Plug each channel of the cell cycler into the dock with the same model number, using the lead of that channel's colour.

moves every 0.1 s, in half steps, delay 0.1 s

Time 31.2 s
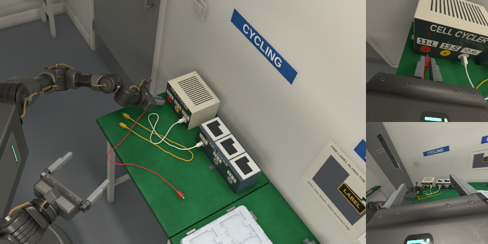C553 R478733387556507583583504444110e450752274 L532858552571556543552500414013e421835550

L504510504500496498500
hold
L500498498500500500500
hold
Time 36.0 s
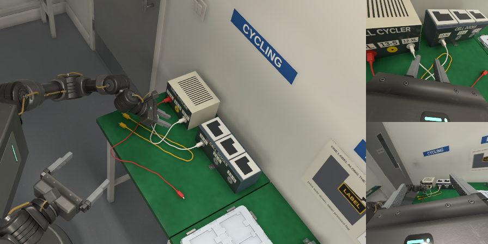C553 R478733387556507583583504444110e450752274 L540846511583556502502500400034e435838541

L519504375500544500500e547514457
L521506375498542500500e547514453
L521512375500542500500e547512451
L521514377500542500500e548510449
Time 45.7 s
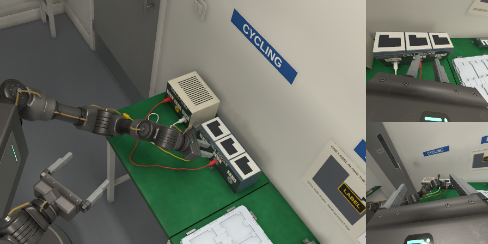C553 R478733387556507583583504444110e450752274 L577830471581555518522500403034e474835497

hold
hold
B500500502
B500500508
B500500519
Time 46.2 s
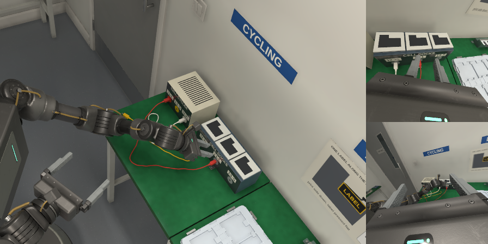C553 R478733387556507583583504444110e450752274 L577830472581555519522500403034e474835498

B500500530
L499500506 B500500539
L499500506 B500500547
R500500502 L498500504 B500500555
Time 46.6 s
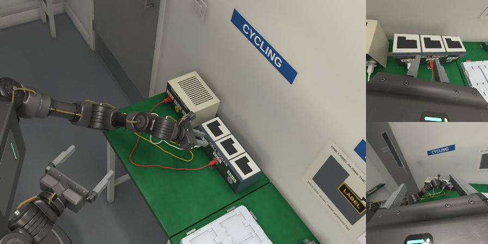C553 R479733395549507587587504450110e461752280 L572830487579555525530500405034e467835505

R500500504 B500500561
L498500502 B500500568
B500500574
B500500578
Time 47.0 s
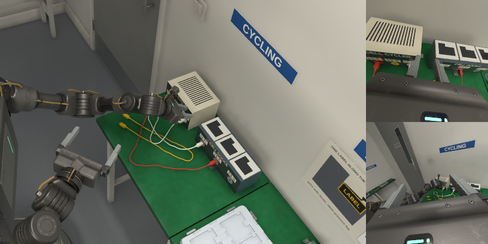C553 R481733413533507594594504467110e483752297 L555830521574555539547500412034e448836519

L500500502 B500500580
B500500582
B500500582
L498498500 B500500581
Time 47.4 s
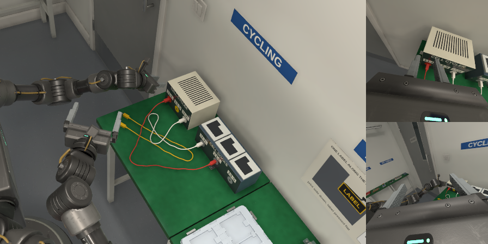C553 R477733437510507599599504490110e507752325 L524830559562555555566500425034e420836532

L498498500 B500500580
B500500575
B500500570
B500500565
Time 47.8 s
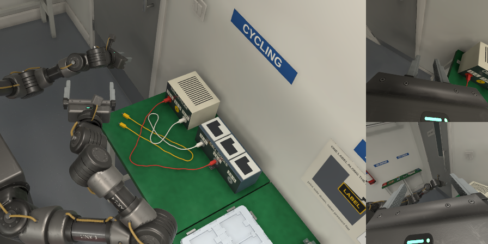C553 R468733460486507599599504513110e523752357 L484830589548555568582500443034e391836538

B500500557
L502498498 B500500551
L502500498 B500500542
B500500533
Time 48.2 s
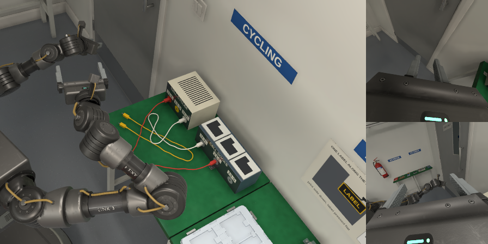C553 R458733474469507595595504531110e530752383 L451830605535555575591500458034e368836538

R502500496 L502500498 B500500524
L502498498 B500500514
L504498498
hold
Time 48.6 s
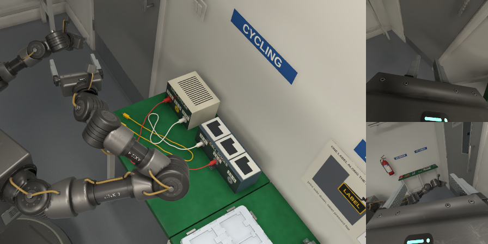C553 R453733480462507592592504538110e532752395 L436830610529555578594500465034e358836537

hold
hold
hold
R512506517498498498460
